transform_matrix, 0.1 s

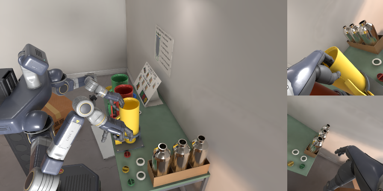R 433 -325 1120, 0 0 -100, 100 0 0, 96, tips 15 -12 123, 24 105 124, 6 106 125, -10 40 66, -22 39 60. L 460 103 949, 30 -5 -95, -93 23 -30, 4, tips 18 -38 124, 20 -60 126, 6 -53 123, -13 -53 122, -26 -55 110. Base. Camera 441 -943 1779, 14 81 -57, 99 -16 2
right matrix: -0.001 1.000 -0.003 0.433 1.000 0.001 0.000 -0.325 0.000 -0.003 -1.000 1.120; gripper: 0.096; thumb: 0.015 -0.012 0.123; index: 0.024 0.105 0.124; middle: 0.006 0.106 0.125; ring: -0.010 0.040 0.066; little: -0.022 0.039 0.060
left matrix: -0.234 -0.925 0.298 0.460 -0.972 0.230 -0.049 0.103 -0.023 -0.302 -0.953 0.949; gripper: 0.004; thumb: 0.018 -0.038 0.124; index: 0.020 -0.060 0.126; middle: 0.006 -0.053 0.123; ring: -0.013 -0.053 0.122; little: -0.026 -0.055 0.110
base: 0.000 0.000 0.000

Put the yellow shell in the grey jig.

right matrix: 0.000 1.000 -0.002 0.432 1.000 0.000 0.000 -0.325 0.000 -0.002 -1.000 1.120; index: 0.023 0.106 0.124; little: -0.021 0.039 0.060
left matrix: -0.233 -0.925 0.299 0.460 -0.972 0.229 -0.049 0.103 -0.023 -0.302 -0.953 0.949; gripper: 0.024; thumb: 0.016 -0.027 0.124; index: 0.021 -0.069 0.125; middle: 0.006 -0.064 0.124; ring: -0.013 -0.064 0.122; little: -0.029 -0.070 0.110
